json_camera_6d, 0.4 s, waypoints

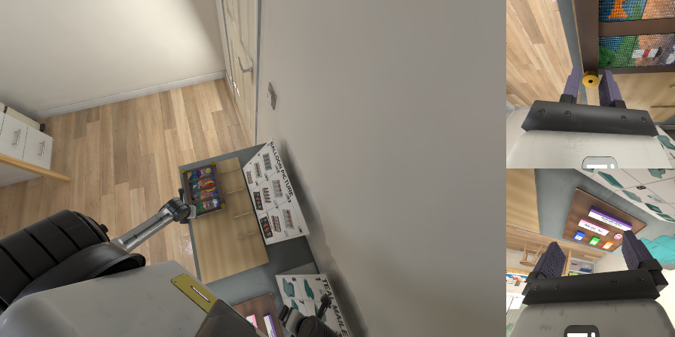R 128 488 581, -17 48 86, 79 59 -17, 94. L -304 226 897, 0 36 93, 100 -5 2, 33. Base. Camera 1795, 0 -36 -93
{"right": {"position": [0.128, 0.488, 0.581], "rotation": [0.587, -0.654, 0.478, 0.791, 0.589, -0.166], "gripper": 0.094}, "left": {"position": [-0.304, 0.226, 0.897], "rotation": [-0.057, -0.931, 0.360, 0.998, -0.053, 0.019], "gripper": 0.033}, "base": [0.000, 0.000, 0.000]}

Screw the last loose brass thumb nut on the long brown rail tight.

{"right": {"position": [0.128, 0.488, 0.581], "rotation": [0.587, -0.653, 0.478, 0.791, 0.589, -0.166], "gripper": 0.094}, "left": {"position": [-0.304, 0.227, 0.896], "rotation": [-0.050, -0.932, 0.359, 0.999, -0.047, 0.016], "gripper": 0.000}, "base": [0.000, 0.000, 0.000]}
